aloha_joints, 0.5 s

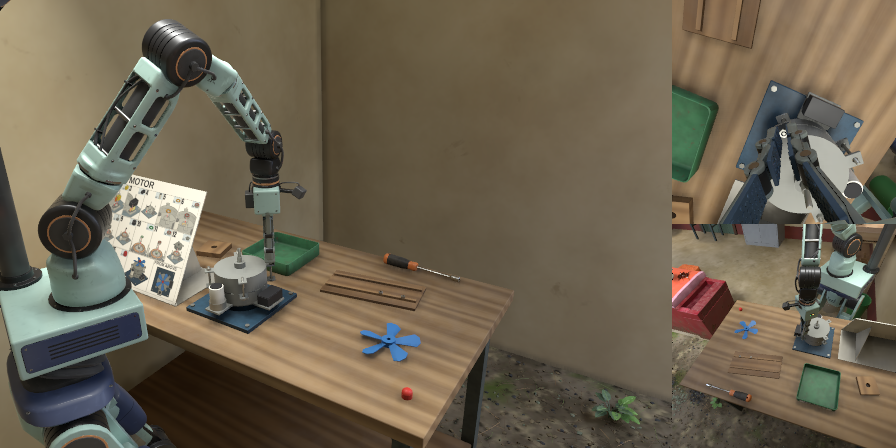R joints 25 32 43 115 -30 46 -118, 459 72 136, -1 0 -100, -46 -89 0, 9. Torso joints 392. Base. Camera -111 -1040 742, 52 76 -39, 82 -57 0
[0.443, 0.551, 0.749, 1.999, -0.524, 0.796, -2.053, 0.07, 0.392, 0.000, 0.000, 0.000]

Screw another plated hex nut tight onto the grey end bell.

[0.441, 0.552, 0.746, 2.003, -0.526, 0.791, -2.050, 0.05, 0.392, 0.000, 0.000, 0.000]
